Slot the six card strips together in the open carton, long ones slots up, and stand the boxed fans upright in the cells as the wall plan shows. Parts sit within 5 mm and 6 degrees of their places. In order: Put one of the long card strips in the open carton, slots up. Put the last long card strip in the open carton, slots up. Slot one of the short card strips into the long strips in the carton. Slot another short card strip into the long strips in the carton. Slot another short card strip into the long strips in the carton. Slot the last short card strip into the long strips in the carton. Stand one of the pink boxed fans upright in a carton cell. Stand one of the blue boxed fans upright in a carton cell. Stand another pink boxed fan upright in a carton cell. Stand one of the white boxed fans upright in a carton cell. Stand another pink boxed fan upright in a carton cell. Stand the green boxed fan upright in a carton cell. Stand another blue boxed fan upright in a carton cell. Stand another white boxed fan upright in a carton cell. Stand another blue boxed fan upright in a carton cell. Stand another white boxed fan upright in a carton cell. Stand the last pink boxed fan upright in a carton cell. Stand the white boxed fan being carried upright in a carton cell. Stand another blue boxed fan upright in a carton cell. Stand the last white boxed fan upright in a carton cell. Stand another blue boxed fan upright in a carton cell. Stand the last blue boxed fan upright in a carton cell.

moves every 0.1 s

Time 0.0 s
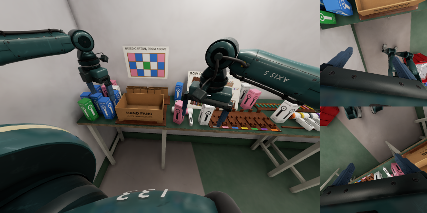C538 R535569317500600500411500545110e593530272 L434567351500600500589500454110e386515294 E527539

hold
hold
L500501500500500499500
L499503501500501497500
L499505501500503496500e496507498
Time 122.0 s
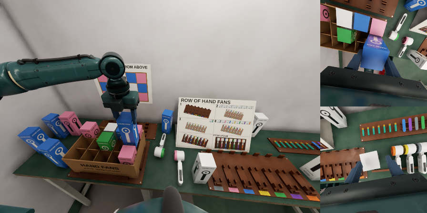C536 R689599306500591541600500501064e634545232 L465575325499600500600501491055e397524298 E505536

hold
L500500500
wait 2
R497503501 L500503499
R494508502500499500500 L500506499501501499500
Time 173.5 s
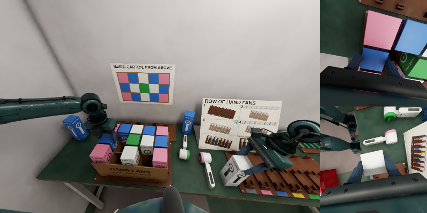C536 R578608300459591502504500600055e634544233 L437608327499600500600501491055e380535283 E505536

R500488501 L500500500500500500509
R500476500
R500464499
R499454500 L500495499
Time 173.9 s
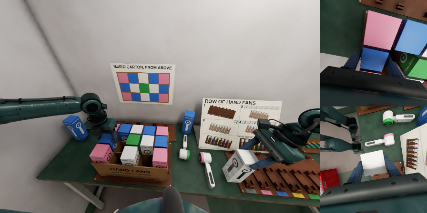C536 R579595300459591502504500600055e634542232 L437608327499600499600501491064e380535283 E505536

R497450500 L500488500
R490450502e499490510 L500478500e499498498
R481453504e498488519 L499471501e498490495
R468461506 L492474503500502500500
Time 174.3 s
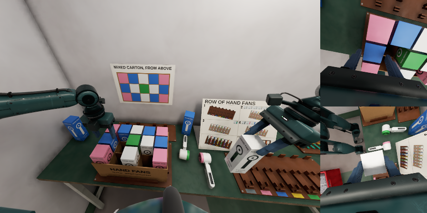C536 R572574302459591502504500600055e633539236 L437598328499600500600501490064e379533282 E505536

R459470508499501500500 L487480506499506501500
R452480510 L484489508498511503500
R449488511 L483497509497515504500
R448491511e483485542 L480501510497517504500
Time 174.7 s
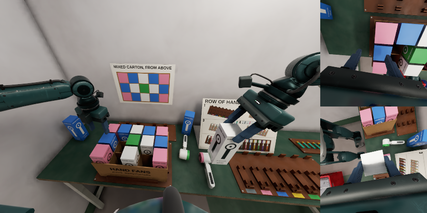C536 R551566306460591501505501600055e629534253 L429594331495600497596504472064e379531281 E505536

R448492510e479485542 L476502511497517504500
R448492510e475486542 L474502512497517504500
R448492511e472485540 L474502512497517504500
R449491511501501501500 L475502513497517504500
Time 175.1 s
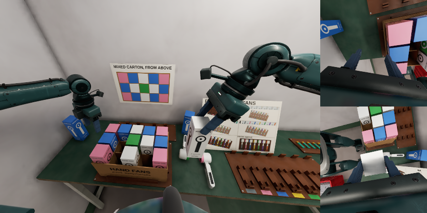C536 R528563310459591501505501600055e618527272 L418595336489599494585507448064e379532281 E505536

R449491510 L475502513497518505500
R448491510 L475502512497518505500
R448491511500500500500 L475502512497517504500
R448492511e455485527 L474502513497517504500
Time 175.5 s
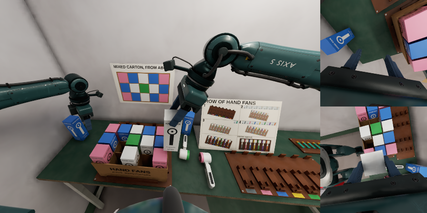C536 R505559315460591502506501600055e600521288 L407595342481598494568509427064e379532282 E505536

R448492510 L474502513497518504500
R449491510 L475502513497518504500
R449491511 L475502513497517504500e502498502
R449491511500501501500 L475502513497517504500e502497502
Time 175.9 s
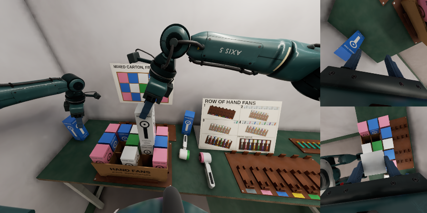C536 R482556320460591502506501600055e579516297 L396596348474596495546508411064e380532283 E505536

R449491510 L475501514498518504500
R448492510 L475501514498518505500
R449495511 L475502513497517505500
R456507510 L475502513497517504500
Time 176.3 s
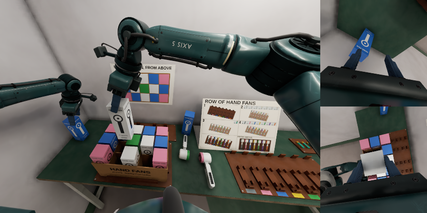C536 R460554324459591502507501600055e556514300 L385597354467594499520506402064e381533284 E505536

R465520508501501500500 L475502513497518504500
R480530505 L475501514497518504500
R493534503 L476501514497517504500
R500531501 L480501512498515504500
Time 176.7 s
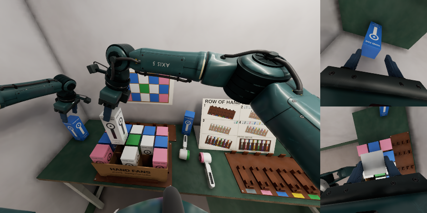C536 R452567326460591503508500600055e546520301 L374598360462593504494502400064e382534285 E505536

R501523500 L483501510498512503500
R501515500 L487501507499509502500
R501509500 L492500504500506501500
R501504500 L496499502500502501500
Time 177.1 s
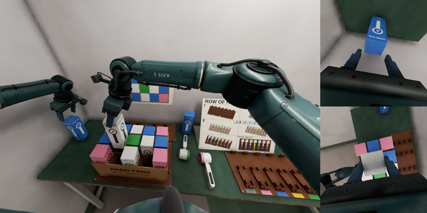C536 R452573326459591503508500600055e547524302 L369598363461592507482500402064e382535286 E505536

hold
L501500500
hold
R500500500 L500501500
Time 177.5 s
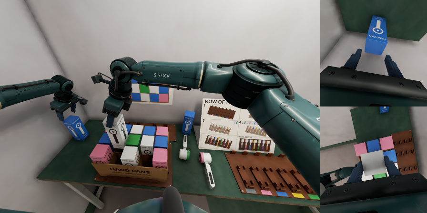C536 R452573326459591503508500600055e547524302 L370598363460591507482500402064e382535286 E505536

R500503501 L500504500
R500506501 L500509500
R500510500 L500515500e502502503
R500513500 L501520499500500500496e503502505
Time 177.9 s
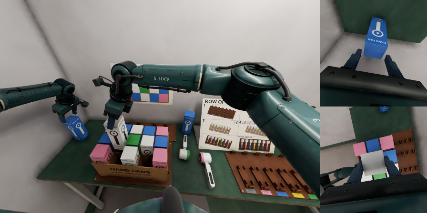C536 R452577326460591503508500600055e547525302 L369603363460591507482500402063e383535287 E505536

R500516500 L501517499e502504504
R500518500 L500512499500500500496e501505503
R500522499 L500506500
R499527498501499500500 L500501500500500500496
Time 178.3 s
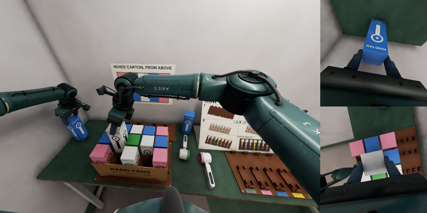C536 R452586326459591503507500600055e547529303 L370608363460591507482500402056e383537287 E505536

R500531497502499500500e500508501 L500500500
R500531497502500500500e499509501
R500526499
R500521500
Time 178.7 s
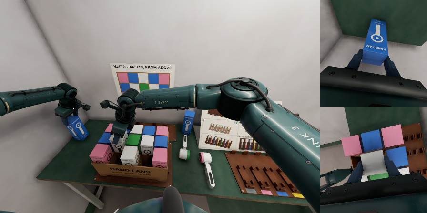C536 R452598325459591505507498600055e546534304 L370607363460591507482499402055e383537288 E505536

R501515500
R500511500 L500500500500500500506
R500509500501500500500
R500509501
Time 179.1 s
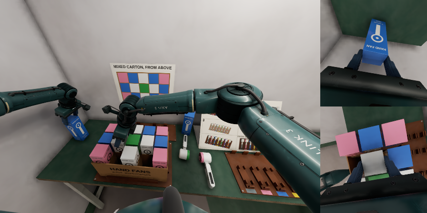C536 R452603325459591506507497600055e546537304 L370608363460591507482499402055e383537288 E505536

R500507500
R500505500
R500503500
hold
hold
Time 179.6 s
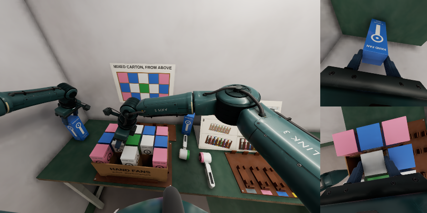C536 R452605325459591505507497600055e545538304 L370608363460591507482499402055e383537288 E505536

R500501500500500500510 L500495500
R500501499500500500505 L500487500
L500476500
R500499501 L501465500
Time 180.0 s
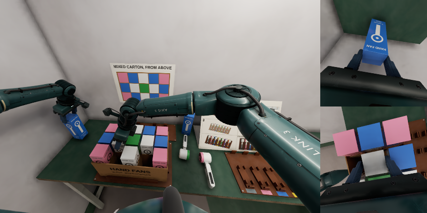C536 R452605325459591505507497600060e546538304 L370602363460591507482499402055e383535287 E505536

R500495500 L503456498
R500488500500500500504 L507451495
R502477501 L518455489e496482490
R504469502 L528463483500499500500
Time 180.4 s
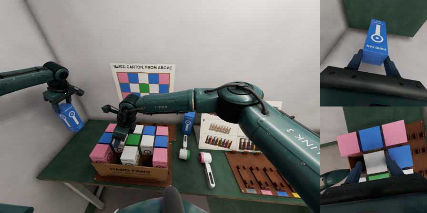C536 R452600325459591505507497600064e546535304 L374582360460591507482500402055e381528283 E505536

R509475505500504500500 L536473477500498500500
R514487508500508500500 L541480474
R520496512500513500500 L543484473499498499500
R525500514500516501500 L544485472499498499500
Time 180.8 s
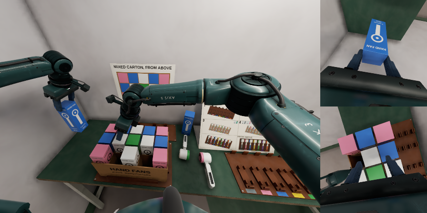C536 R458593328460591510519497598064e552530304 L390572349460591506484500401055e379525279 E505536

R528502516500518501500 L544485472e502490499
R529502517500518500500 L544485472500498500500e505488502
R530502517499518500500 L544485472e507488505
R531502517499518500500 L544485473499498500500e510483506
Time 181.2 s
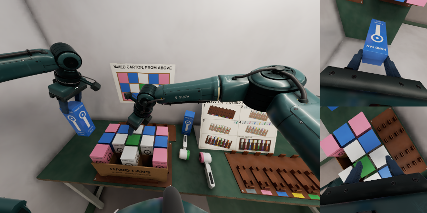C536 R471594336464591520545498589064e561527303 L409566337459591506486500401055e380521279 E505536

R531502518500518500500 L544485473e514477507
R531502517500518500500 L544485473500498500500e517472506
R531502517500518500500 L544485473e520467504
R531502517500518500500 L544485473499498499500e524467504
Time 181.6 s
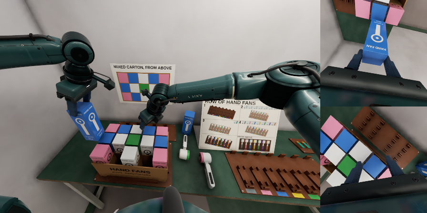C536 R485595343470591529568499574064e569524302 L428559325459591505488500401055e388509282 E505536

R531502517500518500500 L544485472e525472506
R532502517500518500500 L543488473500498500500e528472506
R531502517500518500500 L539502476e529474505
R531502516500518500500 L533517480e525485509
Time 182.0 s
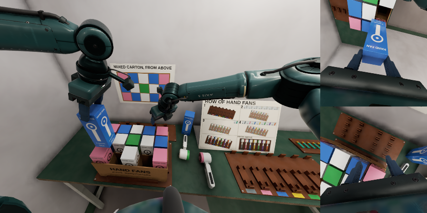C536 R498596351479591536585499552064e574522300 L445555313458591504491500400055e399496284 E505536

R531502517500518500500 L519528488499499499500e515499512
R531502517500517500500 L508533496e507508513
R531503516500517500500 L502531500
R531502516500518500500 L501524500
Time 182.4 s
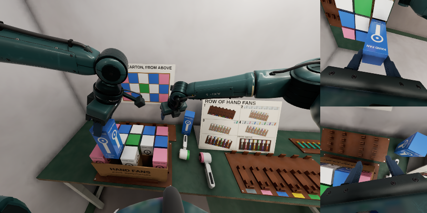C536 R512597358489591540596499528064e579522299 L451568310459591503492500400055e404498289 E505536

R532502516500518500500 L500515499e499511508
R532502515500518500500 L500509500e499508505
R531502515500518501500 L500504501
R531502515500518501500
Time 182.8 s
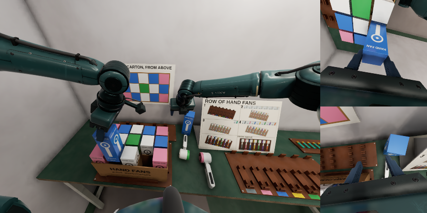C536 R526598365500591541600500500064e582523298 L450572310459591503491500400055e404501291 E505536

R532503515499518500500e501500500
R530502515499517500500
R526501513500515500500
R522502510500513500500
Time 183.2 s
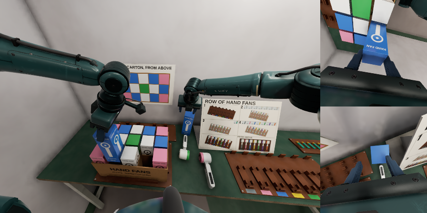C536 R539599371510592539597500474064e583524298 L451573310459591503492500400055e404501291 E505536

R516501508500509500500
R510500505500506500500
R504500502
R501500501
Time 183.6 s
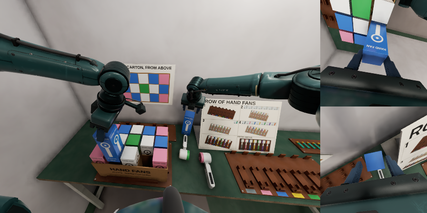C536 R544599374514592538594501465064e583525298 L451573310459591503491500400055e404501291 E505536

hold
hold
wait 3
R499500500
hold
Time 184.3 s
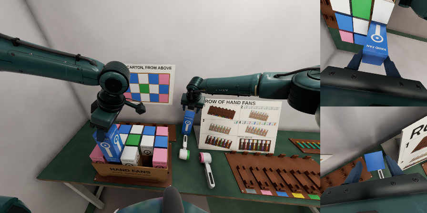C536 R544599374514592538594500465064e582525298 L451573310459591503492500400055e404501291 E505536

hold
hold
R500504500 L500503499
R500509500 L500506499
R500516500 L500510499
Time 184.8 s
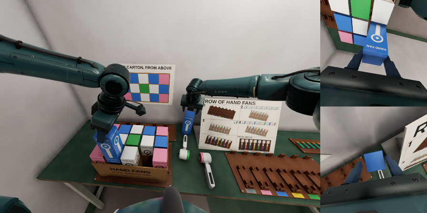C536 R544602374514592538594500465064e582526299 L450574310459591503492500400055e404502292 E505536

R501520500500501499496 L500513499
R501517500 L500516499
R501512501500500500496 L500518499
R500505500500500500496 L500523498501500500500
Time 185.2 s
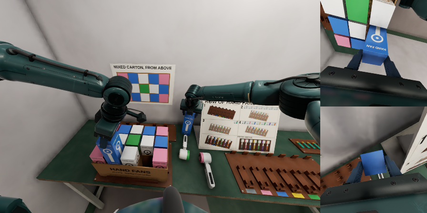C536 R544609374515592538593500464056e581530300 L450582310459591503492500400055e404505294 E505536

R500502499500500500496 L500527498502500500500
R500500500500500500496 L500530497502500500500
L500531497503500499500e506511509
L500527498
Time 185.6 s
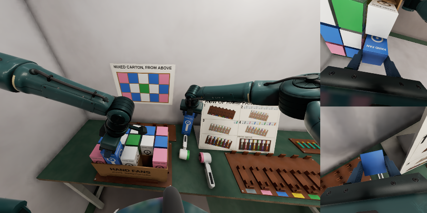C536 R544609374515592538593500464055e581530300 L450595309459591507492504400055e407510299 E505536

L500521500
L500515500
L500511500
L500509500
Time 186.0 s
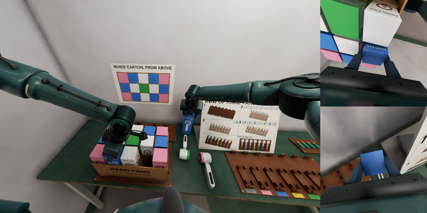C536 R544609374515592538593500464055e581530300 L450602309459591507492504400055e408513301 E505536

L500509500e500510504
L500508500e499514504
L500506500e498513503
hold
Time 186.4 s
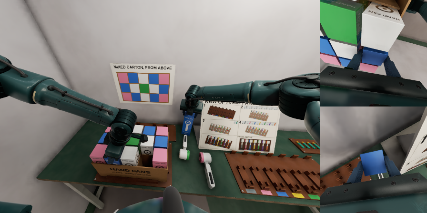C536 R544609374515592538593500464055e581530300 L450605309459591507492504400055e407518303 E505536

hold
R500494500 L500501499500500500510
R500487500 L500501499500500500505
R500474500
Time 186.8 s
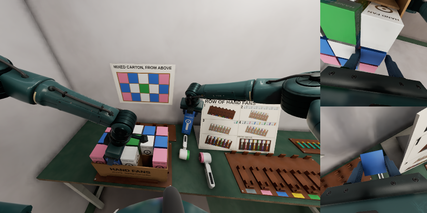C536 R544605374515592537593500464055e581529299 L450605309459591507492504400061e407519303 E505536

R500462500 L500499500
R500452500 L500495499
R498448498e502473491 L499489499
R494446494e500472490 L497479500
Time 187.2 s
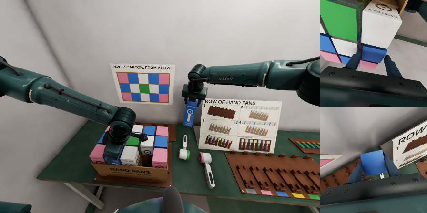C536 R544584373515592538593500464055e583519297 L450602309459591507492504400060e407517302 E505536

R490448490500499500500e500475490 L492472500
R486458485500495500500e502478490 L479475500
R484469483500491500500 L465483499
R484481485500487500500 L455492499
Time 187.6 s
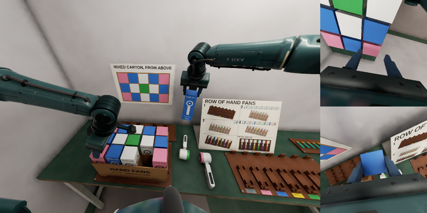C536 R537567367511591539597500474055e584509292 L439592309460591507491504400060e396514293 E505536

R485488487500483500500 L450498499e453524461
R486492487500481500500 L450500499
R485492486500481500500 L451500499e462529455
R482492483500482500500 L456500499e470530458
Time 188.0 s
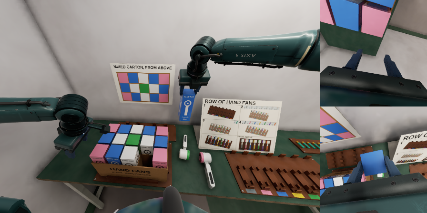C536 R531563361500591541600500502055e588508290 L418592308460592507492504400060e376525274 E505536

R480493480500482500500 L463501499
R479495478500481500500 L474500500
R479495478500481501500 L485499500
R479495478500482501500 L494500500
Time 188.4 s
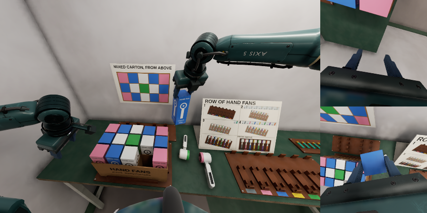C536 R522561351487591539595500530055e591507288 L408592308460591507491504400060e369533262 E505536

R478495477500482500500
R477495477500481500500
R478495477500481500500 L500500500
R479495477500482500500
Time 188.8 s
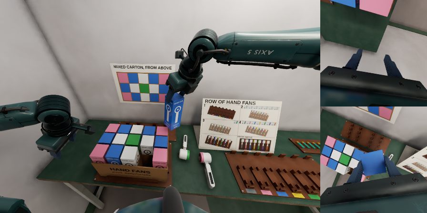C536 R512558341477591534583500556055e591508288 L408592308460591507491504400060e369533262 E505536

R478494477500482500500e497498500
R478495477500481500500e496498501
R478494476500481500500
R479495476499481500500
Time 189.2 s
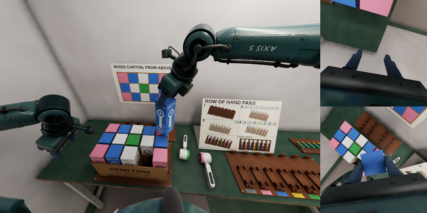C536 R502556331469591526564500577055e590507288 L408592308460591507492504400060e369533262 E505536

R479495476499481500500
R478495476500482500500
R479494476500482500500
R480495477500481500500
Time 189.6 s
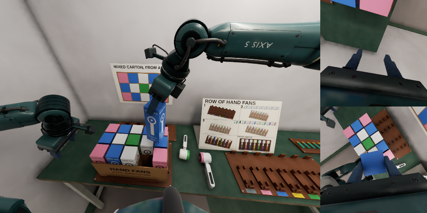C536 R493554320463591516539500592055e586508290 L408592308460591507492504400060e369533262 E505536

R481496478500481500500
R483498481500482500500
R487500485500483501500
R487509484500486501500
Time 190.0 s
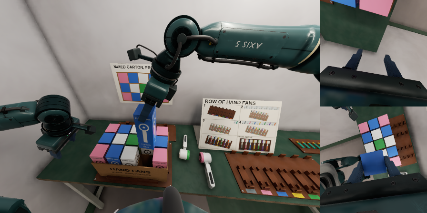C536 R486554312459591506513500599055e582510293 L408592308460591507492504400060e369533262 E505536

R486518484500491500500 L500500500
R489528489
R495534494500499500500e498510505
R499532498e500510504
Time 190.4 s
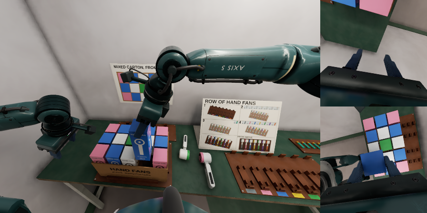C536 R482567308459591503507500600055e579515296 L408592308460591507492504400060e369533262 E505536

R501525500e500509503
R501517500
R500509500
hold
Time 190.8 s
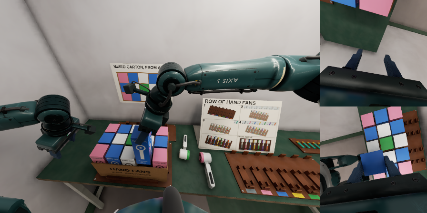C536 R482573308459591503508500600055e580517297 L408592308460591507492504400060e369533262 E505536

R500501500
hold
hold
R500502500
R501505500
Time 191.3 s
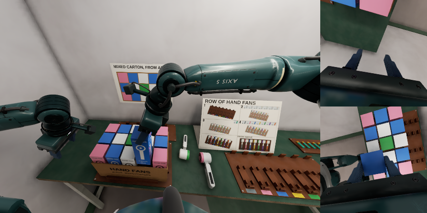C536 R482573308459591503508500600055e579518297 L408592308460591507492504400060e369533262 E505536

R501510500
R500513500
R499515499
R500518498
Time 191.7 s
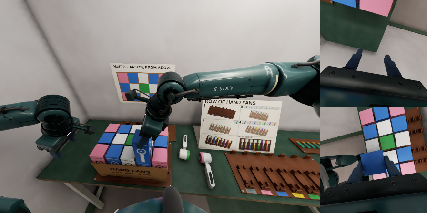C536 R482579308459591503508500600055e579520298 L408592308460591507492504400060e369533262 E505536

R500522498
R500527498502500500500
R500531497503500499500
R500532496503500499500
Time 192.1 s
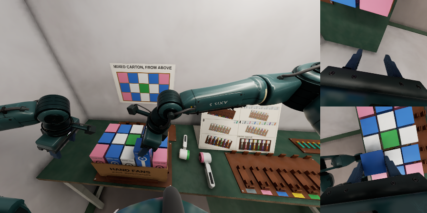C536 R482591306459591505508497600055e578525300 L408592308460591507492504400060e369533262 E505536

R500527498e497508503
R500521500
R500515500
R500511500
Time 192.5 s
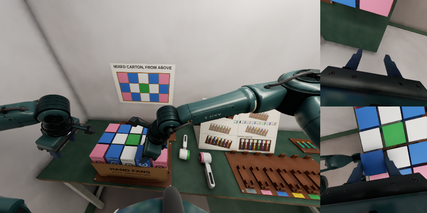C536 R482600306460591507508495600055e576529301 L408592308460591507492504400060e369533262 E505536

R501509500
R501509500
R500508500
R500506500
